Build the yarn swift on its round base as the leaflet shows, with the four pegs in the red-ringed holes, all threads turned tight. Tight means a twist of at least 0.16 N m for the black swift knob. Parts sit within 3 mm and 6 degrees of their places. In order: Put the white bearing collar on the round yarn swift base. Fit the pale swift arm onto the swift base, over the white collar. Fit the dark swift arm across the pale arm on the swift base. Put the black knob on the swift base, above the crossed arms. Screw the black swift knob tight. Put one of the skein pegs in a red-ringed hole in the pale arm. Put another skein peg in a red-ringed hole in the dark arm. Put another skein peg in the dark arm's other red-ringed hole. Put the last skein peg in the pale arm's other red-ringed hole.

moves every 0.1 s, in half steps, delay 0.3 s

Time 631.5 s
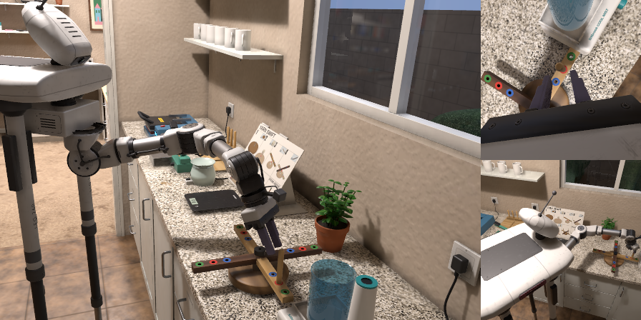C519 R526641496540590480456500410033e465594591

R429490547500482502500e485478544
R446494535502486502500e493498532
R464498523500490502500e502518520
R482500510e504518509
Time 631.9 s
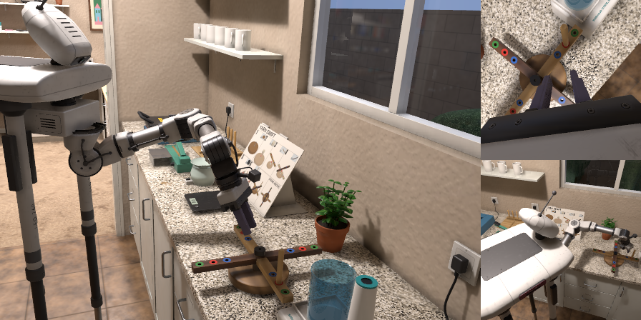C519 R509635506543589486469500405033e461586603

Re502508502
hold
R500500500
hold
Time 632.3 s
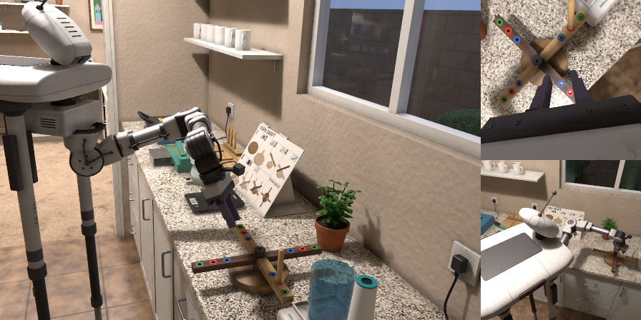C519 R503634511543590489475500403033e462589606

B500503503
B500506508
B500511514
B500515520
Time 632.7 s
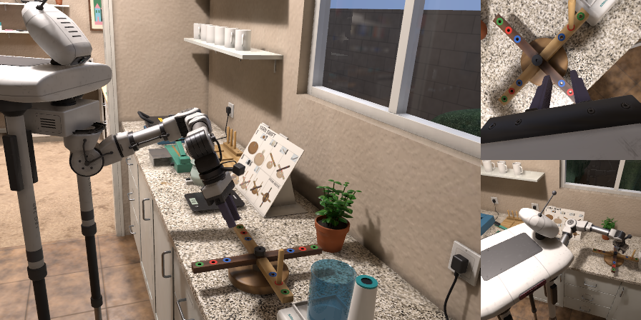C519 R503634511543590489475500403033e462589606

B499520526
B499524531
B499527536
B499530540
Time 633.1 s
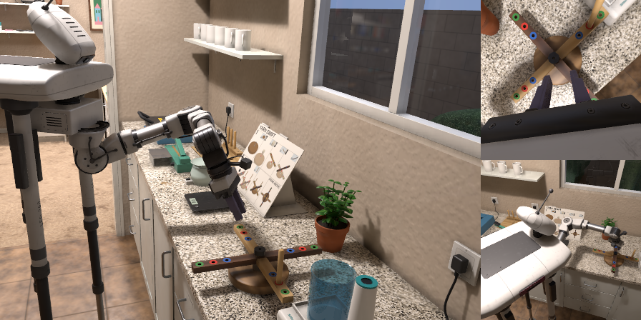C519 R509634528543590492481500402033e463589621

B498533544
B498536547
B498539551
B498541553
